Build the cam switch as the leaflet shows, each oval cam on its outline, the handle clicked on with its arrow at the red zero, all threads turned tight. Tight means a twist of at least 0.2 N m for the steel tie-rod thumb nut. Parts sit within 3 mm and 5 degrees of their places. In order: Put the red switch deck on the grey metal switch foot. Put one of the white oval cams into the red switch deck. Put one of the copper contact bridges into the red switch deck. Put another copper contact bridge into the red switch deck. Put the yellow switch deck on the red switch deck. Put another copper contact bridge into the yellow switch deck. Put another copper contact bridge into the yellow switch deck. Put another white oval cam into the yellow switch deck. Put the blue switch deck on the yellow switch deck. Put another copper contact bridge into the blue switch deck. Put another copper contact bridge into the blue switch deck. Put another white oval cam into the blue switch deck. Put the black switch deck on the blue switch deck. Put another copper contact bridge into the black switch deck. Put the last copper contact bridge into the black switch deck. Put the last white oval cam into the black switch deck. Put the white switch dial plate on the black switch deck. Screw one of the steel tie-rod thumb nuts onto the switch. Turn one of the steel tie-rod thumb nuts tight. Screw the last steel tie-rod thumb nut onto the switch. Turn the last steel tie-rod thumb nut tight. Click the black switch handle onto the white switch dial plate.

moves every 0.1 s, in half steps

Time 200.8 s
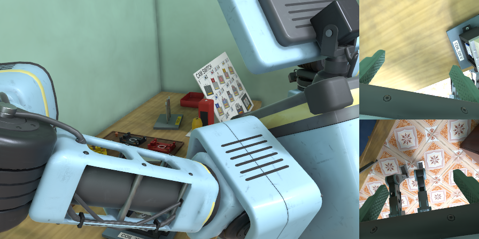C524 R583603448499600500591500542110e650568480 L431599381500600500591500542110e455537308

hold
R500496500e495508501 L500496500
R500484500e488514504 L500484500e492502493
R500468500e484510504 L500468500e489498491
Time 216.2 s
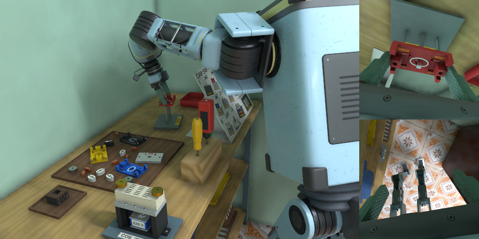C524 R625573539500600501598500518110e692553550 L481619570533594494514501599089e474535504

hold
hold
hold
L500510500
L500522500
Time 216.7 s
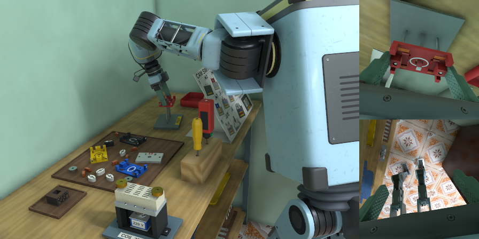C524 R625573539500600501598500518110e692553550 L481620570533594494514501599089e474536504

L500536500
L500546500
L502552499
L500550500
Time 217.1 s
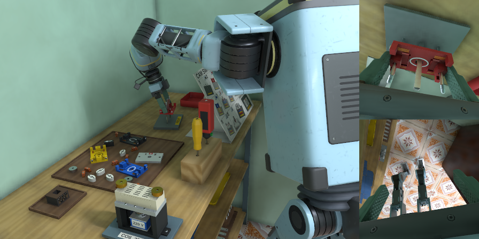C524 R625573539500600501598500518110e692553550 L481630570533594494514501599089e475542506

L500544500
L500540500
L500528500
L500518500
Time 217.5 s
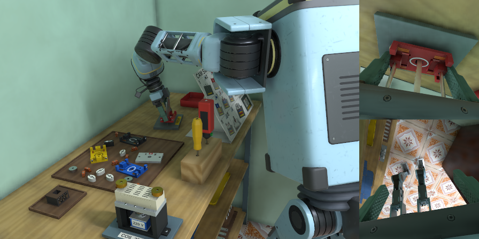C524 R625573539500600501598500518110e692553550 L481638570533594494514501599089e476548508

L500512500
L499510498e506502505
L500506500
hold
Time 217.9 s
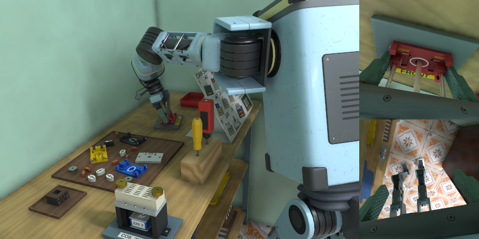C524 R625573539500600501598500518110e692552550 L481640570533594494514501599089e477548509

hold
hold
L500500500500500500510
L500500500500500500509
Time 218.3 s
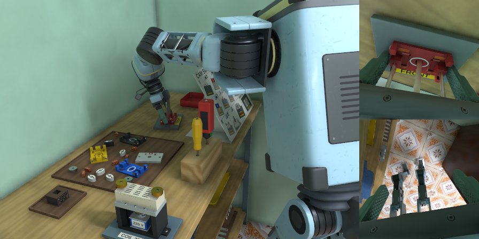C524 R625573539500600501598500518110e692553550 L481640570533594494514501599100e478548509

hold
L500500500
L500498500
L500486500
L500468500
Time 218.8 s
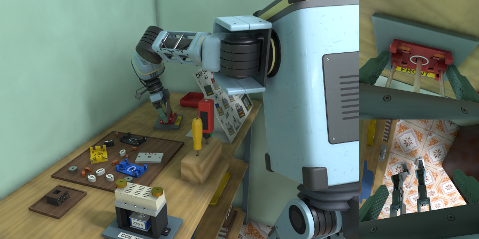C524 R625573539500600501598500518110e692553550 L481638570533594494514501599098e477547509

L499450498e484472484
L499438498e482468481
L500432500
L500430500
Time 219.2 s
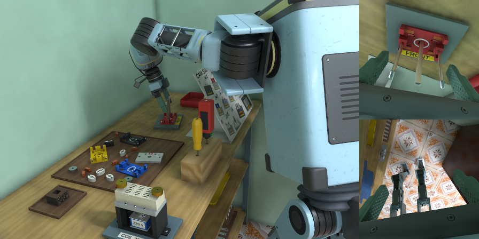C524 R625573539500600501598500518110e692553550 L481625570533594494514501599098e474540505

L500432500
L499434498500500500497
L496440491
L486452476500500500491
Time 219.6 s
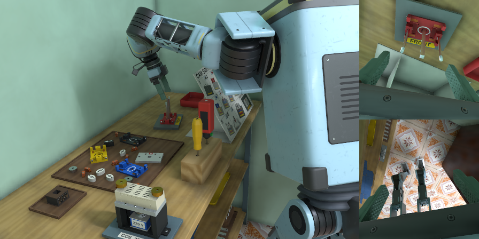C524 R625573539500600501598500518110e692553550 L481611568533594495514501599089e472532501

L471478447499502498500
L454504420498504497490
L443524401499504496500
L439534394499504496490
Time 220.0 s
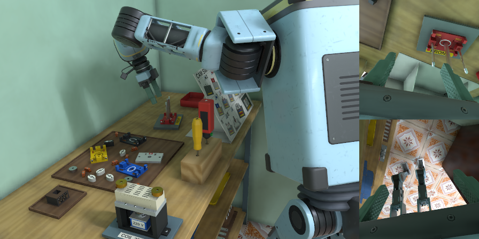C524 R625573539500600501598500518110e692553550 L471613551535593494516500599070e463530487

L438538389
L437538388501504497489
L438536389499504496500
L438536389498504497490
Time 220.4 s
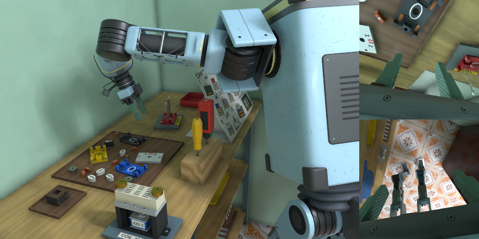C524 R625573539500600501598500518110e692553550 L458621526537592493519500598049e455536466

L438536389498504497500
L439538391499502498493
L446542404499502498500
L456544419499502498500
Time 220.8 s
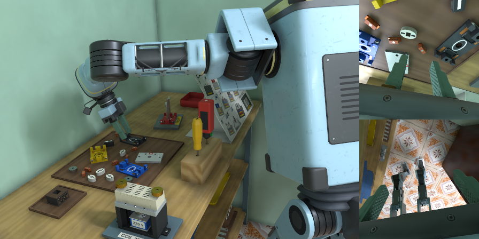C524 R625573539500600501598500518110e692553550 L446630504539592492521500598039e453546447

L471540452499502498500
L487534477
L497518495
hold
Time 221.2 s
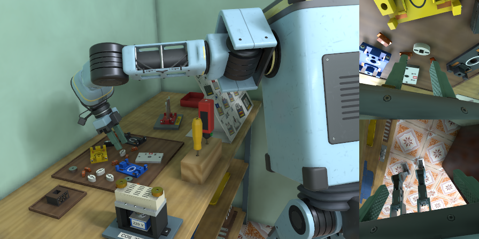C524 R625573539500600501598500518110e692553550 L443635500540591491522500598039e453548445

hold
hold
L500508500
L501518502500502500500
L501526502
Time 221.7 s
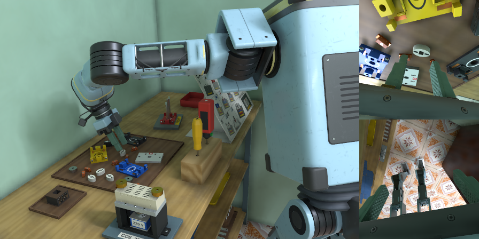C524 R625573539500600501598500518110e692553550 L443637500540591491522500597039e453547447

L501526502
L500524500
L500518500
L500510500
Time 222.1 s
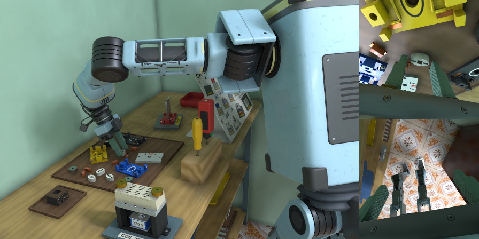C524 R625573539500600501598500518110e692553550 L443642500540591491523500597039e453546452

hold
hold
L500500500500500500489
hold
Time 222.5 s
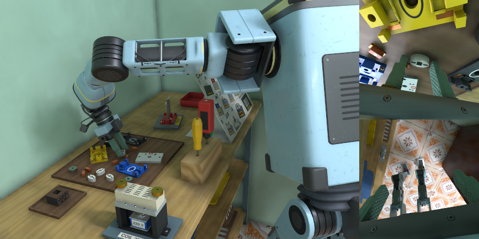C524 R625573539500600501598500518110e692553550 L443643500540591491523500597032e453546452

hold
hold
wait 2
L500486500
L500468500
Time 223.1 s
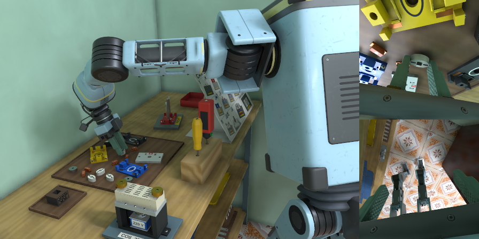C524 R625573539500600501598500518110e692553550 L443641500540591491523500597030e453546451

L505452507
L510442518
L526444545500498500500
L542450575
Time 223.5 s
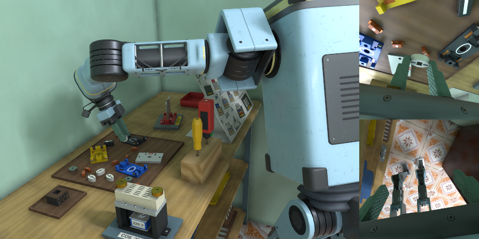C524 R625573539500600501598500518110e692553550 L447629507539591491522500598030e453546447

L554458596500498500500e506456576
L562464608499496498500e510458592
L563468609499496498500
L563468609500496500500
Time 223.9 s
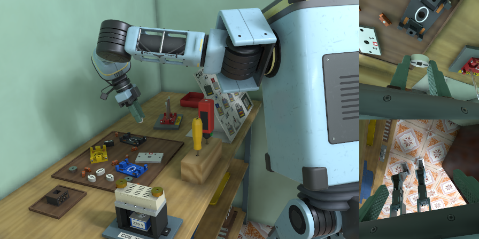C524 R625573539500600501598500518110e692553550 L460621530540591491519501598030e455537466

L563466609
L564466611500496500500
L563466609500496500500
L561468606500496500500
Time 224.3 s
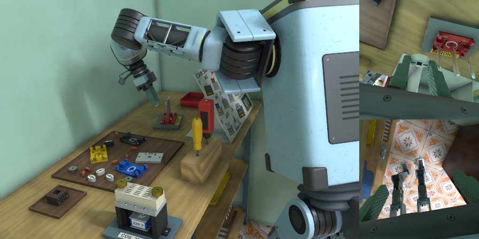C524 R625573539500600501598500518110e692553550 L473614553540591492517501599030e463532487

L557474599
L550484587502496499500
L534502559
L517514532
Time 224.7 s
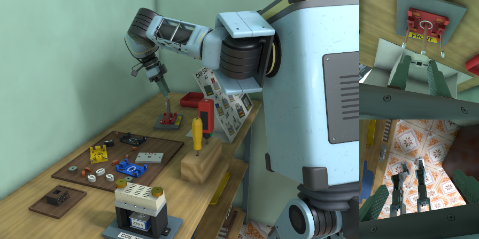C524 R625573539500600501598500518110e692553550 L482612569540591493515501599030e473533502

L505514511e504516509
Le497510499
hold
L500498500
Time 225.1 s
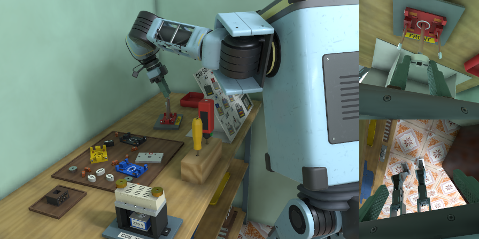C524 R625573539500600501598500518110e692552550 L483613570540591493515501599030e473535503

hold
L500502500
L500504500
L500506500
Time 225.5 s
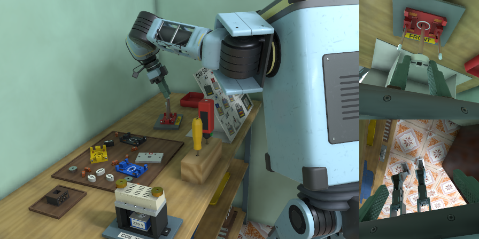C524 R625573539500600501598500518110e692553550 L483614570540591493515501599030e473535503

L500508500
L500508500
L500508500
L500508500
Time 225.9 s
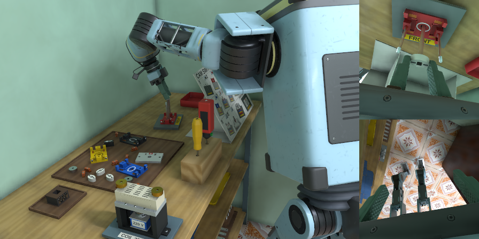C524 R625573539500600501598500518110e692553550 L483615570540591493515501599030e473536504

L502508499
L500508500
hold
L500500500
hold
L500502500
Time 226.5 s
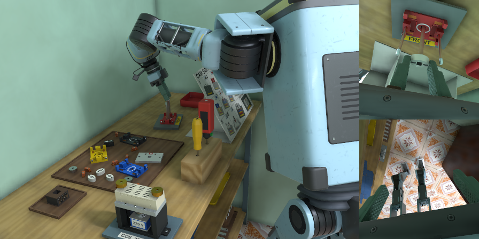C524 R625573539500600501598500518110e692553550 L483616570540591493515501599030e473537504

L500512500
L500524500
L500538500
L500550500
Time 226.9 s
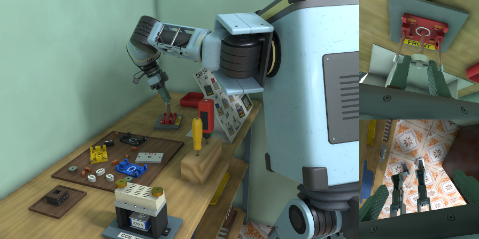C524 R625573539500600501598500518110e692552550 L483621570540591493515501599030e474540505

L500556500
L500554500
L500550500
L500544500e513522515
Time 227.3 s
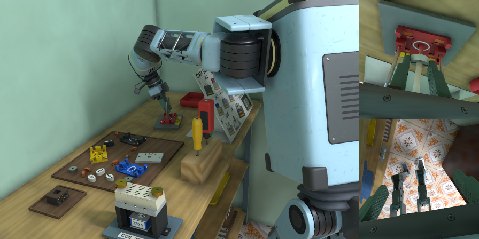C524 R625573539500600501598500518110e692553550 L483633570540591493515501599030e476547507

L500532500e515508514
L500522500e514504513
L501512502e510502510
L500510500e508502509
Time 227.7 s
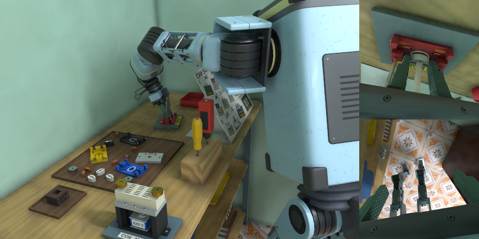C524 R625573539500600501598500518110e692552550 L483638570540591493515501599030e479548510

L500506500e505500507
hold
L500502500
hold
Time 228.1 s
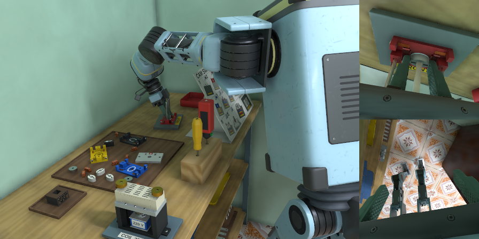C524 R625573539500600501598500518110e692553550 L483639570540591493515501599030e479548511

L500502500500500500505
hold
hold
hold
L500498500
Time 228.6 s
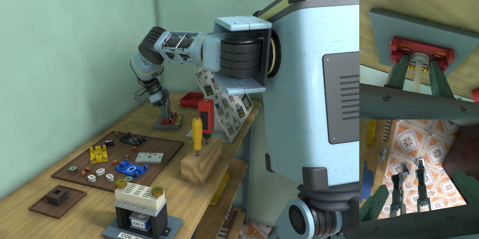C524 R625573539500600501598500518110e692553550 L483639570540591493515501599035e479548511

L500488500
L500474500e488488489
L499456498e479484480
L499442498e480472482
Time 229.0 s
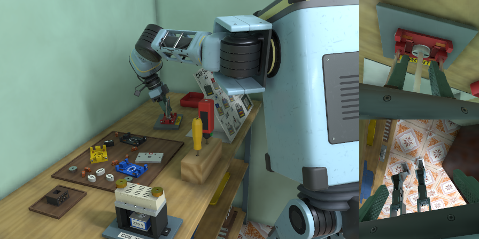C524 R625573539500600501598500518110e692553550 L483632570540591493515501599035e477546508

L500434500e486462483
L502438499
L501434502
L499438498e486478483
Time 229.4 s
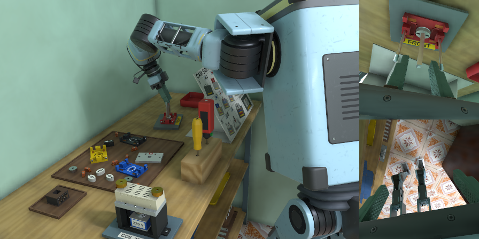C524 R625573539500600501598500518110e692553550 L483618570540591493515501599035e474538505

L497442492498502501500
L490452482499506503500
L480474458503516508500
L467502428504526512497
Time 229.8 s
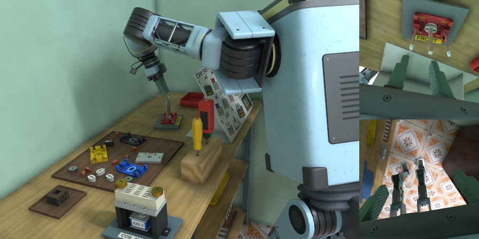C524 R625573539500600501598500518110e692553550 L480610563535593491523501597035e470532498

L455524407504536517500
L448534397505540518500
L448540393508542519500
L448540393510542518500
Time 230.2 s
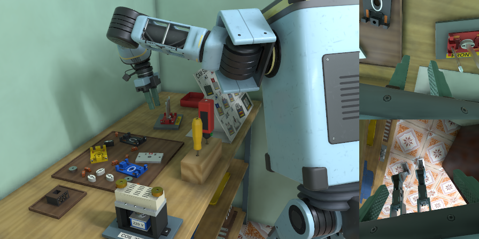C524 R625573539500600501598500518110e692553550 L469617541520597488551500586032e461530481

L448540393510540518500
L449540394510540515496
L452538402512538514500
L456534411511534512500
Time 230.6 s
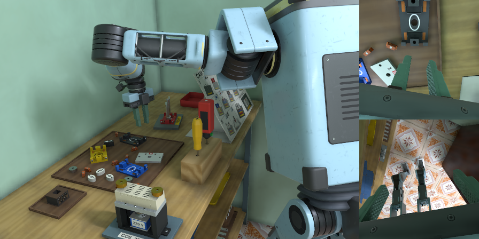C524 R625573539500600501598500518110e692553550 L459626519506600494574499568028e454538456

L460538418510532510500
L466546426510528510500e515610388
L474546445507520507500
L485536471502510503500
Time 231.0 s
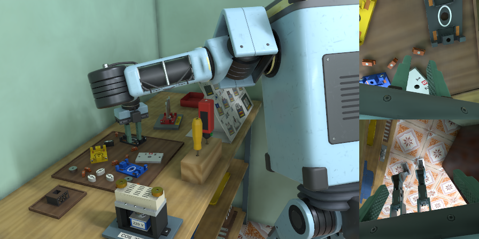C524 R625573539500600501598500518110e692552549 L453635506500600500585500553028e456558433

L494522492501504502500
L499510498
hold
hold
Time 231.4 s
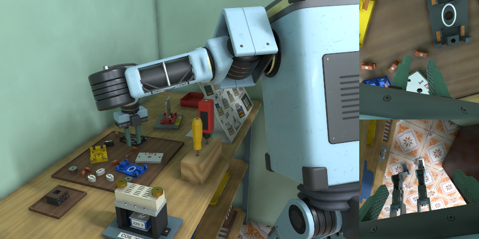C524 R625573539500600501598500518110e692552549 L453637505500600500585500552028e456559432

L500502500
L501512504500496500500
L502522506
L501526504500496500500
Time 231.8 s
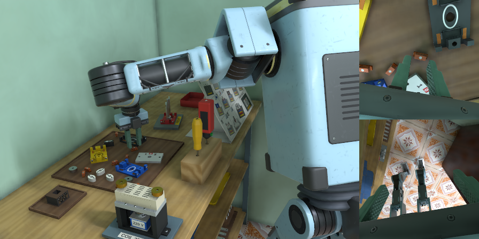C524 R625573539500600501598500518110e692552549 L453640506500600500584500554028e455557434

L501524502
L500514500
hold
hold
L500500500500500500489
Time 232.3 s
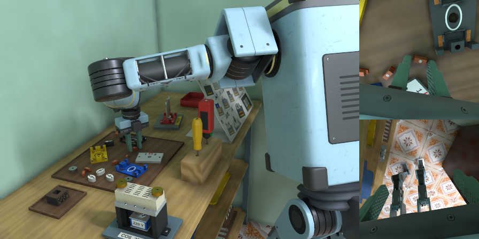C524 R625573539500600501598500518110e692552550 L453642506500600500584500555028e455555436

hold
hold
hold
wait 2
L500486500
